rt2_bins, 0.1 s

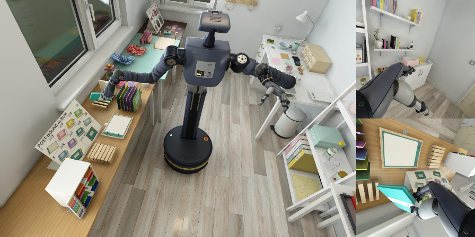R 184 -708 275, -25 -83 -50, 73 18 -66, 9, tips 15 35 124, 24 61 125, 7 59 125, -10 42 56, -22 42 51. L 493 330 596, 78 -23 -58, -41 -89 -20, 96, tips 15 12 123, 21 -106 124, 4 -106 125, -13 -107 122, -28 -104 102. Base. Camera 1263 -155 1263, -68 1 -74, -7 99 8

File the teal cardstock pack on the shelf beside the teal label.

0 142 140 124 122 137 137 255 128 128 128 128 128 128 128 128 128 128 128 128 128 128 128 128 128 128 128 128 128 0 128 128 128 128 128 128 128 128 128 128 128 128 128 128 128 128 128 128
